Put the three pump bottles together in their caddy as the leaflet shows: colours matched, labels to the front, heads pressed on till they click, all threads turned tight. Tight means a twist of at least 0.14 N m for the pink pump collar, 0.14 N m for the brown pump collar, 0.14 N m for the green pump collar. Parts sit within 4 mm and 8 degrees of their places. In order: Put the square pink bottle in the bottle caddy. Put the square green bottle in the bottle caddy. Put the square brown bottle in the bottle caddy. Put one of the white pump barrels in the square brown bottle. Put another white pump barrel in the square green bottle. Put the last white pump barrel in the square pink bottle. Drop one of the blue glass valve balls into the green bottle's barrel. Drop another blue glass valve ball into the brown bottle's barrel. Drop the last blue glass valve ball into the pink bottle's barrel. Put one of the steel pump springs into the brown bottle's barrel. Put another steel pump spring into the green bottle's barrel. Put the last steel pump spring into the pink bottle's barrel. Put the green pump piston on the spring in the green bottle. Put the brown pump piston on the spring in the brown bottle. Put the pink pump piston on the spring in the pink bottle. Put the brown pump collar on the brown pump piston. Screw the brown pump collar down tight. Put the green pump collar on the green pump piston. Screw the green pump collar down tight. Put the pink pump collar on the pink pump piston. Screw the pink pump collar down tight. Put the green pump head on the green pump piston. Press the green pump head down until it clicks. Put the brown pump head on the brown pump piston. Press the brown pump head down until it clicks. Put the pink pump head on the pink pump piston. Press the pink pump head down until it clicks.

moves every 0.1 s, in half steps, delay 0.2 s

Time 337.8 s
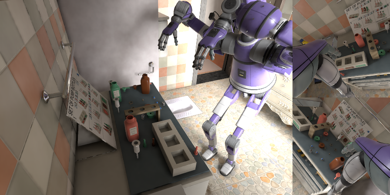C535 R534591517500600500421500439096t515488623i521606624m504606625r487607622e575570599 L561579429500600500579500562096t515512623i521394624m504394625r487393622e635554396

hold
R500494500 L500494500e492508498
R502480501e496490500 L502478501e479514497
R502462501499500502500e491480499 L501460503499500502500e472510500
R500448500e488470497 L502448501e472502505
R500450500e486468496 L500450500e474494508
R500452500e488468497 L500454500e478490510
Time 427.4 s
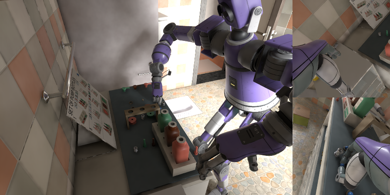C535 R515667473500600500494500400000t518536606i519558607m507544563r490543556e541580554 L545592311500600500600500494096t515512623i521394624m504394625r487393622e635571323

R492438482500508500500
R485426466500514500500
R481426450500522500500
R475432435500528500500
R473442427500532500500
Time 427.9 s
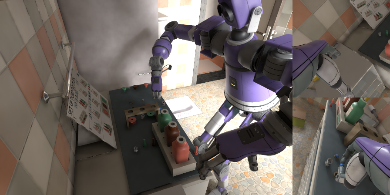C535 R514655470500600500490500401001t518536606i519557608m506545563r490543556e543578555 L545592311500600500600500494096t515512623i521394624m504394625r487393622e635571323

R473450419500538500500
R474456413500542500500
R478462411499544502500e427506423
R482466408499546502500e426500413
R490466406497552501500
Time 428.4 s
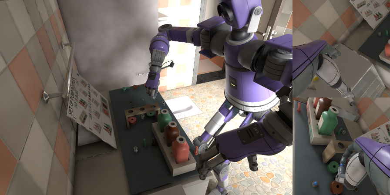C535 R506638448500600501458501409001t518536606i519557608m506545563r490543556e529580544 L545592311500600500600500494096t515512623i521394624m504394625r487393622e635571323

R499470407498556499500
R514468409500560500500
R529468410500564500500
R541466417499566502500
R550474430502562501500e483486342
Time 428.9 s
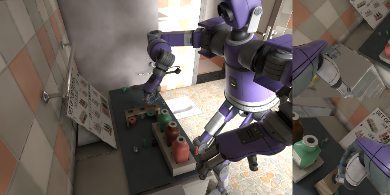C535 R505629424501600500421501439001t518536606i519557608m506545563r490543556e510581514 L545592311500600500600500494096t515512623i521394624m504394625r487393622e635571323

R549492443502552501500e497474366
R539512460502540501500e505470399
R523526481500522500500t502506498i501494496e505474447
R507526495501508498500e502482480
R500516500e500490496
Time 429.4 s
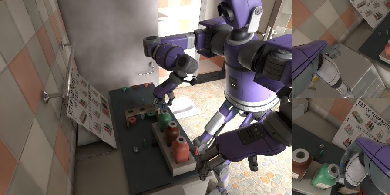C535 R516625407500600500401500486001t518536606i519557608m506545563r490543556e506577478 L545592311500600500600500494096t515512623i521394624m504394625r487393622e635571323

hold
hold
hold
Rt500504498i500496498
Rt500501500i500499500e500486500
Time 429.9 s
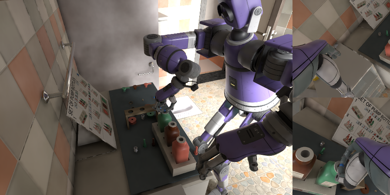C535 R517629406500600500401500489001t519536607i519557608m506545563r490543556e507574475 L545592311500600500600500494096t515512623i521394624m504394625r487393622e635571323

Rt500499500i500501500e501478498
Rt500499500i500501500
Rt500498500i500502499e500488500
R499498502500498500500t500497501i500502499
R497488510500488500500t500494501i500506500m500499503r500499502
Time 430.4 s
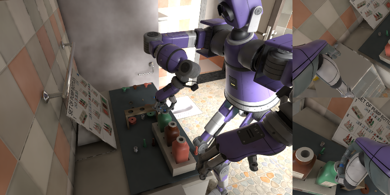C535 R517629406500600500401500489003t518534607i519559608m506545563r490543556e507571475 L545592311500600500600500494096t515512623i521394624m504394625r487393622e635571323

R494480522500474500500t500496500i499505500m500499506r500499505
R488486541500450500500t500498499m500500506r500498507
R482500559500430500500t499500499i499501500m500500506r500498506
R481506572500418500500m500499505r500499505
R484506579501410498500m500499504
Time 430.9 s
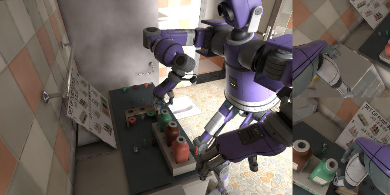C535 R515626412500600500407500463011t518529607i518565607m506545569r490541562e506568486 L545592311500600500600500494096t515512623i521394624m504394625r487393622e636571323

R489506582501412498500
R495506580498420499500
R501512577498426499500
R504520576499430497500m500500501
R504528576499432497500
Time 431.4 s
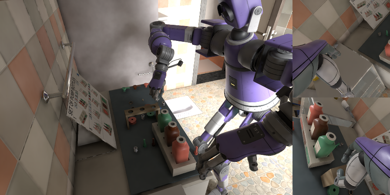C535 R512628431500600501454501411010t517529607i518565608m507543574r490540566e516570527 L545592311500600500600500494096t515512623i521394624m504394625r487393622e636571323

R508550578499430497500
R510576578499432497500
R509586556501452498500
R504584533500472500500
R501566514500488500500e492512491
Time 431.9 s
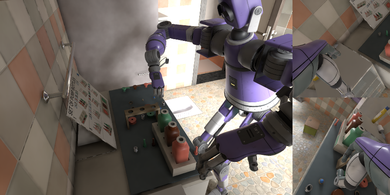C535 R514641453500600500520500402010t517529607i518565608m507543574r490540566e529575544 L545592311500600500600500494096t515512623i521394624m504394625r487393622e636571323

R501546505
R500522500
hold
hold
hold
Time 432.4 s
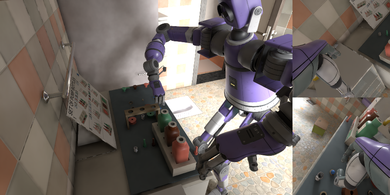C535 R515654456500600500528500404010t517529607i518565608m507543574r490540566e528578543 L545592311500600500600500494096t515512623i521394624m504394625r487393622e635571323

R500522500500498500500
R500542500
R500548500
R500540500
R500528500
R500518500
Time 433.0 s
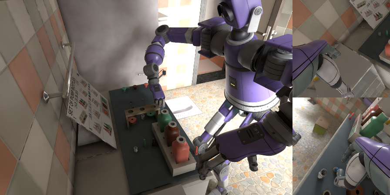C535 R515661456500600500529500404010t517529607i518565608m507543574r490540566e526581541 L545592311500600500600500494096t515512623i521394624m504394625r487393622e635571323

R500510500
hold
hold
hold
Rt500505499i500495500
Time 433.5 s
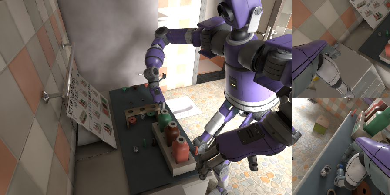C535 R515666456500600500529500404010t517529607i518565608m507543574r490540566e526582540 L545592311500600500600500494096t515512623i521394624m504394625r487393622e635571323

hold
Rt500504500i500495500
Ri500495500
Rt500501500i501495500
Rt500502500i501495500
Rt500503500i501495500
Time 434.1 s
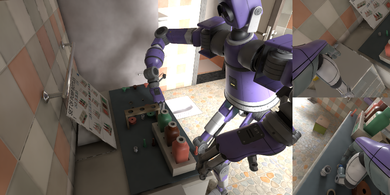C535 R515665456500600500529500404002t517534607i518558608m507543574r490540566e526582540 L545592311500600500600500494096t515512623i521394624m504394625r487393622e635571323

Rt500500499i500499499m500500499
Rt500501498i500498498m500500497r500501498
Rt501501498r500500497
Rt501503499i501497499m500500497r500500497
Rm500500497r500500497
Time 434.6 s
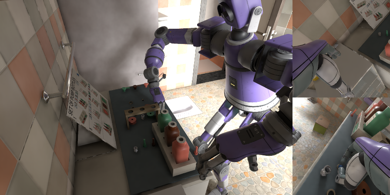C535 R515665456500600500529500404001t517534606i519556608m507543572r490541564e526582540 L545592311500600500600500494096t515512623i521394624m504394625r487393622e635571323

Rr500501498
Rm500500498
hold
R500498500
R499492502
R495490501
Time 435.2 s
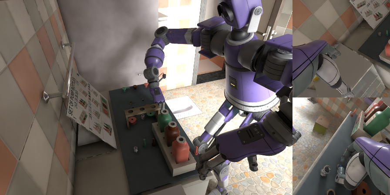C535 R515665456500600500529500404001t518534606i519556608m507544568r490541561e526582540 L545592311500600500600500494096t515512623i521394624m504394625r487393622e635571323

R487494502
R480500502
R477502503
R485504503
R493508500
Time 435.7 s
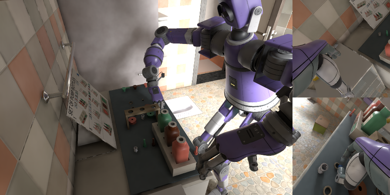C535 R512664457500600500529500404001t518534606i519556608m507544568r490541561e526582540 L545592311500600500600500494096t515512623i521394624m504394625r487393622e635571323

R497508501
hold
hold
Rt500502499
R500502500t500501500i500499500
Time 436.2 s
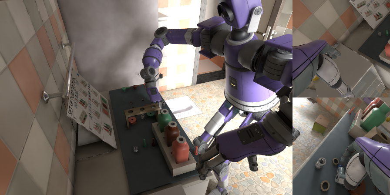C535 R510665457500600500529500404001t518534606i519556608m507544568r490541561e525583539 L545592311500600500600500494096t515512623i521394624m504394625r487393622e635571323

Rt500499500i500501500
Rt500498500i500502500
Rt500497500i500503500
Rt500497500i500503500
Rt500499500i499504500m500500503r500499503
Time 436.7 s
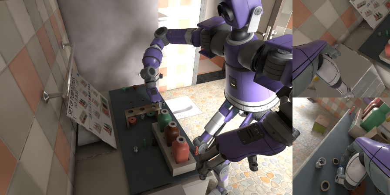C535 R510665457500600500529500404002t518533606i519556608m507544568r490541561e525583539 L545592311500600500600500494096t515512623i521394624m504394625r487393622e635571323

R501500498t500501500m500500504r500499504
Ri499502499m500500504
R500502500m500500503r500500502
R500504500
Rr500500501
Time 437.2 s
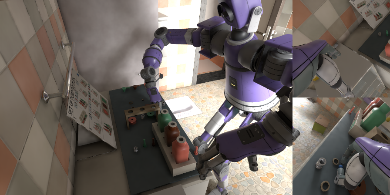C535 R510666457500600500529500404006t518531606i518561608m507543572r490540564e525583539 L545592311500600500600500494096t515512623i521394624m504394625r487393622e635571323

hold
hold
hold
R502502501
R502506501
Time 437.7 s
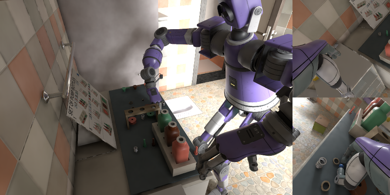C535 R510666457500600500529500404006t518532606i518562608m507543574r490540566e525583539 L545592311500600500600500494096t515512623i521394624m504394625r487393622e635571323

hold
hold
hold
Rt500505500i500496501
hold
R500502500i501495500
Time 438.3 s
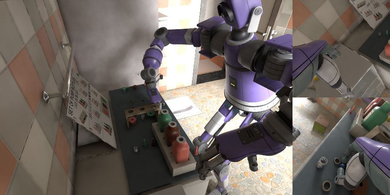C535 R510667457500600500529500404006t518532606i518562607m507543574r490540566e525583539 L545592311500600500600500494096t515512623i521394624m504394625r487393622e635571323

R499504502t500498499i500499499
Rt500500498i500497498r500500499
Rt501503498i501495498m500500497r500500497
Rt501505498i501495498
Rm500500497r500500497
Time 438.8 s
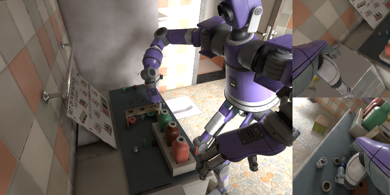C535 R510667457500600500529500404002t518534606i518559607m507543574r490540566e525583539 L545592311500600500600500494096t515512623i521394624m504394625r487393622e635571323

Rt500505498i501495498m500500497r500500497
Rm500500497
Rm500500497r500500497
Rm500500497
Rm500500497r500501497
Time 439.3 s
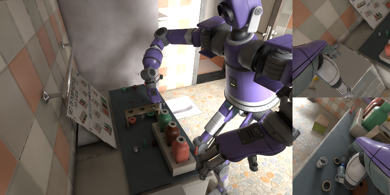C535 R510667457500600500529500404000t518536605i519558607m507543569r490540561e525583539 L545592311500600500600500494096t515512623i521394624m504394625r487393622e635571323

hold
Rm500501498
R500494500t501505498m500501498r500501499
R500484500
R500464500t500504498m500501499r500501499
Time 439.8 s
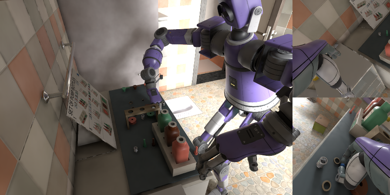C535 R510667457500600500529500404000t518536605i519558607m507544565r490541557e525583539 L545592311500600500600500494096t515512623i521394624m504394625r487393622e635571323

R500446500t500502499i500497499
R499426497500502500500i500498500m500500501r500500501
R501412494500504500500m500499503r500500502
R505408484500510500500r500499502
R506410469501520498500i500497498e498470499
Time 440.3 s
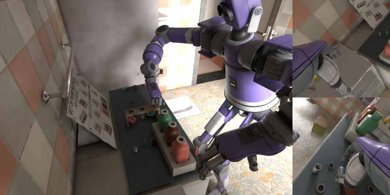C535 R510658457500600500528500404001t518535606i519558607m507545563r490542556e527580542 L545592311500600500600500494096t515512623i521394624m504394625r487393622e635571323

R508418451501530498500t501503499i501496498
R510426434500540500500t501504499m500500499r500501499
R514444425500548500500t501505498i501495497m500501498
R517456415500554500500r500501498
R518466406500558500500i501494497m500501498
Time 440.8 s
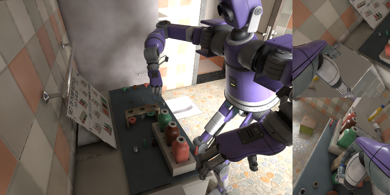C535 R512633447500600500507500400001t518535606i519558608m507544566r490542558e526573541 L545592311500600500600500494096t515512623i521394624m504394625r487393622e635571323

R516478405498560499500t501506498e441480399
R518484402498564499500
R519488400497564501500
R518490402497562501500
R519492400499564502500e474492337
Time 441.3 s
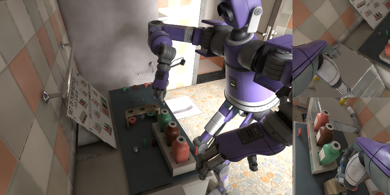C535 R516625425500600501461501408000t518536606i519557608m507545563r490543556e511567518 L545592311500600500600500494096t515512623i521394624m504394625r487393622e635571323

R517492403500562500500e495490337
R519492400500562500500e512492336
R517504411500556500500e524502355
R517520427499548502500
R509530452499532502500
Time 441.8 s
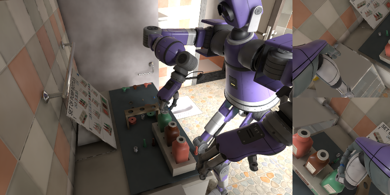C535 R521622396501600500414500448000t518536606i519557608m507545563r490543556e507565476 L545592311500600500600500494096t515512623i521394624m504394625r487393622e635571323

R504534477500516500500
R500524496
R500512500t501503498i500496498
Rt500502499i499498499m500499501r500500501
Rm500499502r500500502
